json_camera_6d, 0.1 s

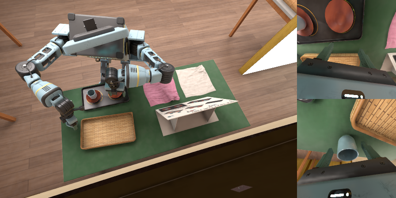R -512 161 952, -25 58 78, 72 65 -26, 88. L -207 -30 958, -4 45 89, 100 8 1, 78. Base. Camera 999, 4 -40 -91
{"right": {"position": [-0.512, 0.161, 0.952], "rotation": [0.654, -0.492, 0.575, 0.715, 0.650, -0.256], "gripper": 0.088}, "left": {"position": [-0.207, -0.030, 0.958], "rotation": [0.067, -0.890, 0.451, 0.997, 0.078, 0.007], "gripper": 0.078}, "base": [0.000, 0.000, 0.000]}

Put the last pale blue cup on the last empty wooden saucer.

{"right": {"position": [-0.512, 0.161, 0.952], "rotation": [0.653, -0.492, 0.575, 0.716, 0.650, -0.257], "gripper": 0.088}, "left": {"position": [-0.207, -0.030, 0.958], "rotation": [0.067, -0.890, 0.451, 0.997, 0.078, 0.007], "gripper": 0.078}, "base": [0.000, 0.000, 0.000]}
